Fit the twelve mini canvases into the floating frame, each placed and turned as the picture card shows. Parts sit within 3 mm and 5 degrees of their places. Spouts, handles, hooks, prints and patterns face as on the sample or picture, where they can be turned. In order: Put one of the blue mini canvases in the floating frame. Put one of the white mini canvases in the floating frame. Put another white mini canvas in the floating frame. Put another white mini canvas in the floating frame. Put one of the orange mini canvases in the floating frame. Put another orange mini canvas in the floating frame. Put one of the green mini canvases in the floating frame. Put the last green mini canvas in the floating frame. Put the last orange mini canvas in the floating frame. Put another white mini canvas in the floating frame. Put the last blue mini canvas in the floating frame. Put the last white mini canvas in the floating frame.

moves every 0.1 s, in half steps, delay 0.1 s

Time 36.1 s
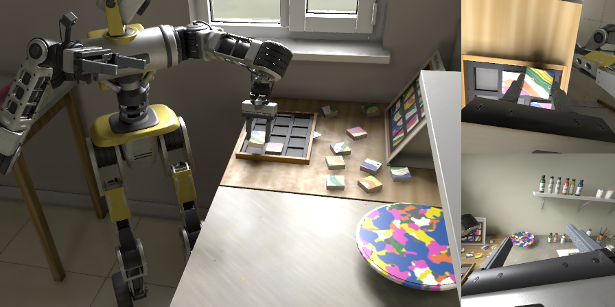C534 R440605491594507466470469410110e348659497 L507724601493596473404500528053e521633555

L488514519502488500500
L495508508500494500500
L498504502
hold
hold
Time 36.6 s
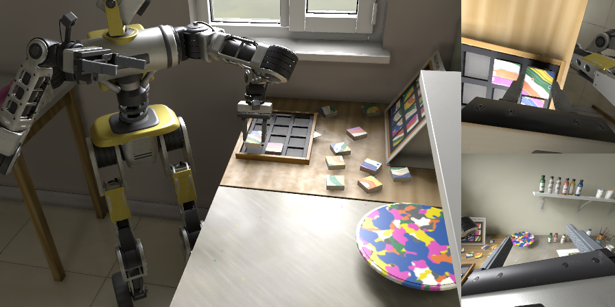C534 R440605491594507466470469410110e348659496 L506726603494596473403500523053e524636558

L500514498
L500526498
L500526500
L500520500
L500514500
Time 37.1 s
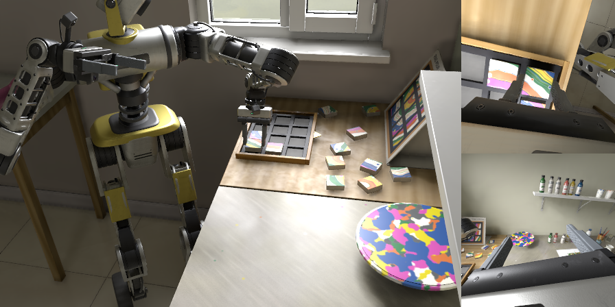C534 R440605491594507466470469410110e348659496 L506731603494596473403500523053e524639559

L500510500
L500506500
L500502500500500500507
hold
hold
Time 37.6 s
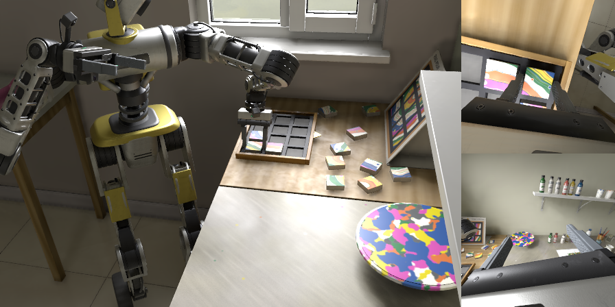C534 R440605491594507466470469410110e348659496 L506733603494596473403500523060e525640560

hold
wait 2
L500486500
L500470500
L504462498500504500500
L510464499500510500516
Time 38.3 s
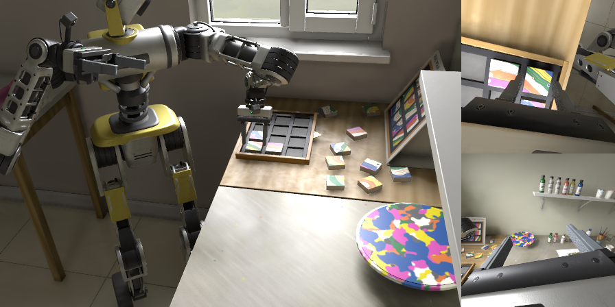C534 R440605491594507466470469410110e348659496 L506728603494596474403500524060e524636558

L518472498498518502500e486488482
L525480497498528502500e484494480
L530490497500534500500
L534496498500538500500
L534500498498540500500
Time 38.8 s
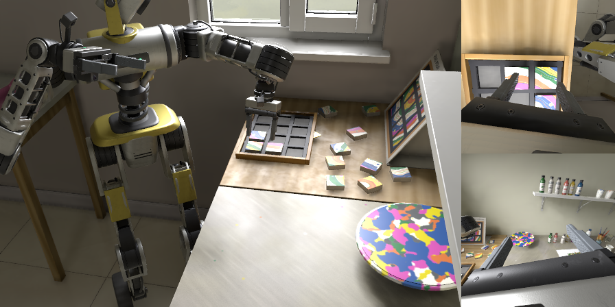C534 R440605491594507466470469410110e348659497 L513723603486596475413500549076e520634554

L537500496498538500500
L536500498500538500500
L536500498500540502500
L536500498500540502500
L537500496498538500500
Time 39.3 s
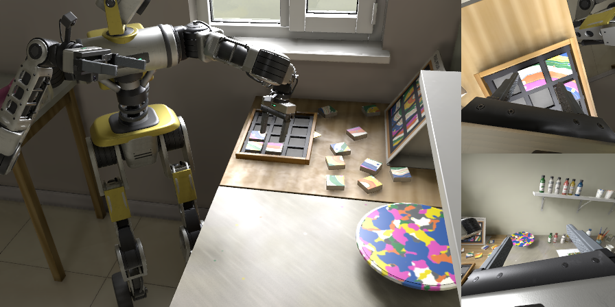C534 R440605491594507466470469410110e348659497 L523723602477595481436500577076e517636551

L536500498498538500500
L534500498500540500500
L536500498500540500500
L537500496500538502500
L536500498500538502500
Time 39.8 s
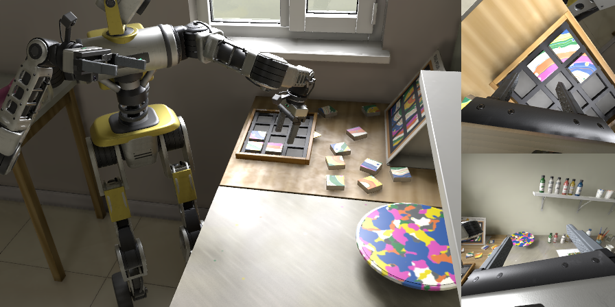C534 R440605491594507466470469410110e348659497 L533723601471595490469500595076e516638551

L536500498500538500500
L536500498500538500500
L537500496500540502500
L536500498500540502500
L536500498500538500500
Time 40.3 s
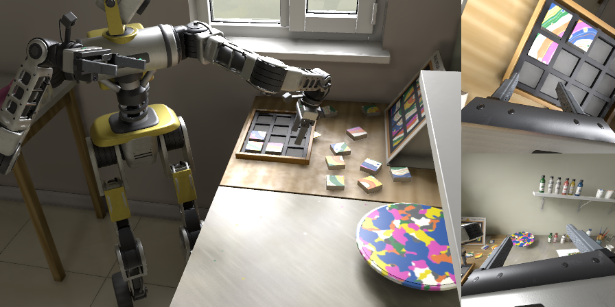C534 R440605491594507466470469410110e348659497 L543723600468595502506500600076e516641551

L536500498500538500500
L536500498500540500500
L536500498500540500500
L536500498500538502500
L538500498500538502500
